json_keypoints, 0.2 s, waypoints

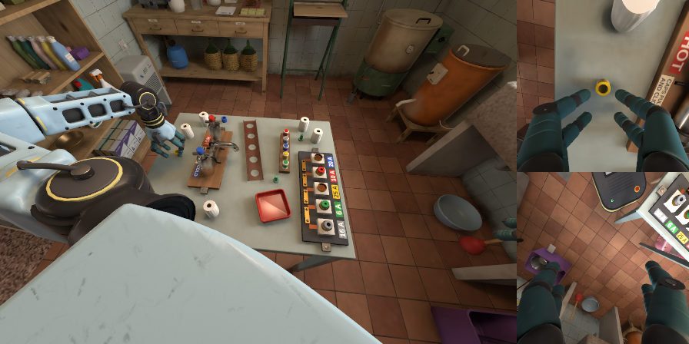R 388 -320 255, 0 0 -100, 38 93 0, 112, tips 19 -66 131, 19 66 131, -19 66 131, -19 -66 131. L 269 542 47, -1 0 -100, 65 -76 0, 32, tips 19 24 131, 19 -24 131, -19 -24 131, -19 24 131. Base. Head 35 57. Camera 109 41 546, 44 31 -84, 57 -82 0
{"right": {"points": [387.9, -320.1, 374.7, 363.0, -381.4, 254.9, 412.6, -259.4, 254.6], "thumb": [18.6, -65.9, 131.2], "index": [18.6, 65.7, 131.2], "middle": [-18.6, 65.7, 131.2], "ring": [-18.6, -65.7, 131.2]}, "left": {"points": [269.8, 542.7, 167.3, 286.0, 522.5, 47.3, 252.2, 562.1, 47.3], "thumb": [18.6, 24.1, 131.1], "index": [18.6, -24.3, 130.7], "middle": [-18.6, -23.9, 130.9], "ring": [-18.6, 24.4, 131.1]}, "base": [0.0, 0.0, 0.000], "head": [0.610, 0.995]}

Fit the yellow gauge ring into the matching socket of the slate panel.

{"right": {"points": [388.0, -320.1, 374.7, 363.0, -381.3, 254.8, 412.6, -259.2, 254.6]}, "left": {"points": [268.4, 541.5, 150.0, 285.2, 521.6, 30.0, 251.6, 561.7, 30.0], "thumb": [18.6, 23.8, 131.0], "index": [18.6, -24.4, 130.6], "middle": [-18.6, -23.7, 130.7], "ring": [-18.6, 24.4, 130.7]}, "base": [-0.2, 0.1, 0.000]}
